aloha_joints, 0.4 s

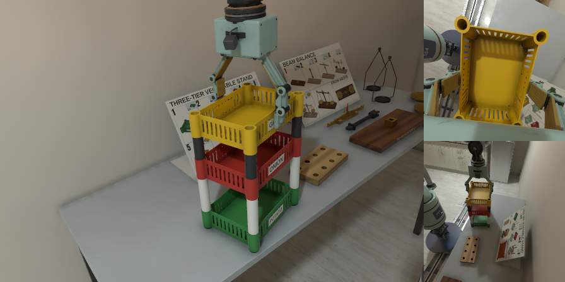R joints -6 15 124 0 40 84, 582 63 323, 0 0 -100, 98 21 0, 158. Torso joints 149. Base. Camera 21 591 683, 71 -51 -48, -62 -78 -9
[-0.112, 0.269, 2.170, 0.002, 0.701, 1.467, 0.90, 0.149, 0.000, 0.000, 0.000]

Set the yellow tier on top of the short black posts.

[-0.112, 0.269, 2.170, 0.002, 0.701, 1.467, 1.00, 0.149, 0.000, 0.000, 0.000]
